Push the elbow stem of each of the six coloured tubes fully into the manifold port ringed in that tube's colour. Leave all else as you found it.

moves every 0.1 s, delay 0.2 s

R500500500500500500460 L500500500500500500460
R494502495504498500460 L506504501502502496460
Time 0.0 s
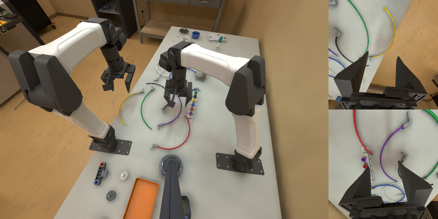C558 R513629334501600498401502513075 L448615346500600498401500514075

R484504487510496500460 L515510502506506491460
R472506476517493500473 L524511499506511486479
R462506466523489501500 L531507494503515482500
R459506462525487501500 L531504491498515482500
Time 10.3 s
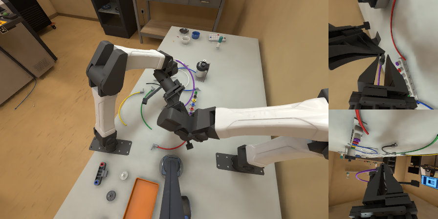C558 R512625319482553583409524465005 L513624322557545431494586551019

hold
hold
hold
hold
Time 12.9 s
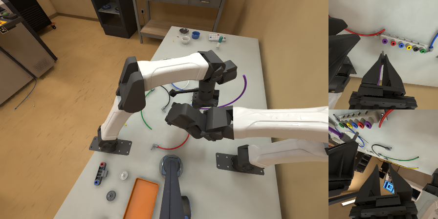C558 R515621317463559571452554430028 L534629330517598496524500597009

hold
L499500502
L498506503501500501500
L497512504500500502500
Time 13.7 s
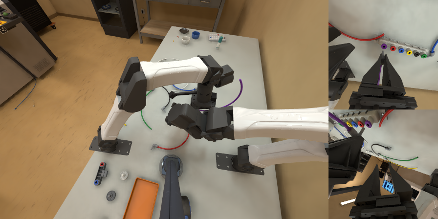C558 R515621317463559571453554430028 L533633331514599496524501597009

L498508502
hold
hold
hold
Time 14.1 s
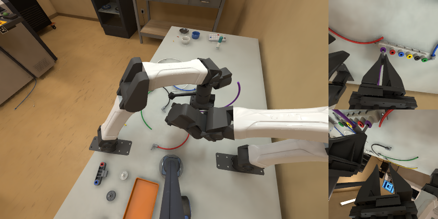C558 R515621317463559571453554430028 L532635332513599495524501597009

L501502502
L501502503501501499500
L501502503
L500503502
L500503502
L501504501
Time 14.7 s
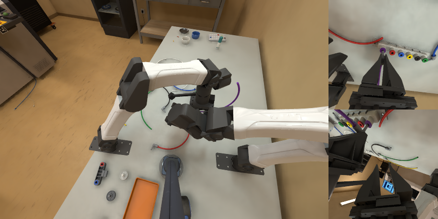C558 R515621317463559571453554430028 L533636332513599495524501597009

L501503502
hold
L501501503
hold
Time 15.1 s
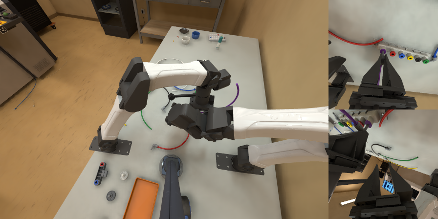C558 R515621317463559571453554430028 L532637332513599495524501597009

hold
L496520498498500504500
L490537494496500509500
L485546492494500512500
L479551491493500515500
L475558487491500518500
L470563487490500520500
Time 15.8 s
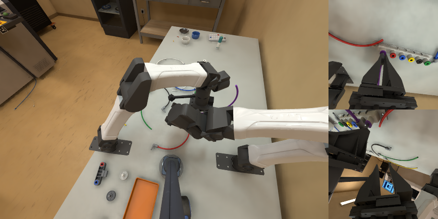C558 R515621317463559571453554430028 L532640331512599495525502597009

L467567483489500522500
L464571481488500524500
L464570482
hold
L464570483
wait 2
L478543489493500515500
L490518496497500506500
L497500501500499500500
L504488501502500496500
L503491500
L500498500500500499500
L500499500
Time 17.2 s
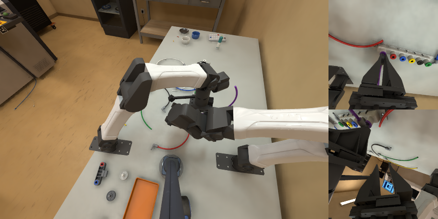C558 R515621317463559571453554430028 L533640332513599495525502597009

hold
hold
L500499500500500500511
hold
hold
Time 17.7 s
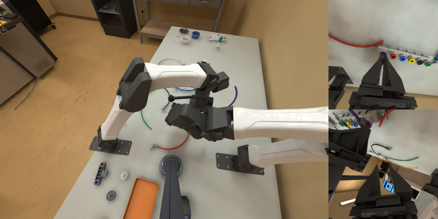C558 R515621317463559571453554430028 L532640332513599495524502597019

hold
R499500501501498499500 L498492502500498499500
R497502504501496497500 L495481506499495499500
R494502506502494496500 L485475514498487500500
R493501508503494495500 L469478526496476501500
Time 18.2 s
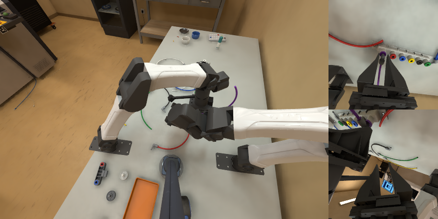C558 R514621318462559571455555430028 L532638332513599495522502598020

R492498508504493495500 L456485534494467501500
R492497508504493495500 L450491536494462500500
R492496509505492495500 L449496532495461501500
R491496510505492495500 L449501528495460502500
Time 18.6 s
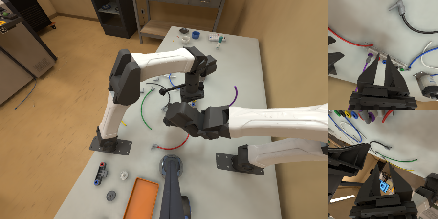C558 R512621321460559570466561429028 L517632345514599494482508598020

R488496513507489492500 L450504530496459503500
R485496516510486488500 L451506535497459506500
R485497518511484487500 L454506537498460508500
R486498519510483487500 L453505536498459507500
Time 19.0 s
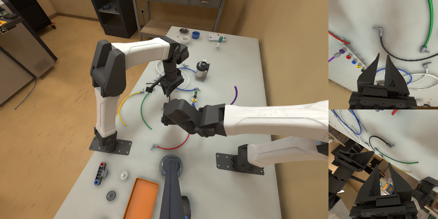C558 R508620326457557570484571432028 L497634358512599497433510574020

R488499517509485488500 L453502534498460506500
R489501515509487489500 L451498534499460505500
R490500514508488491500 L454498533500462505500
R491499514508488492500 L459502530500466504500
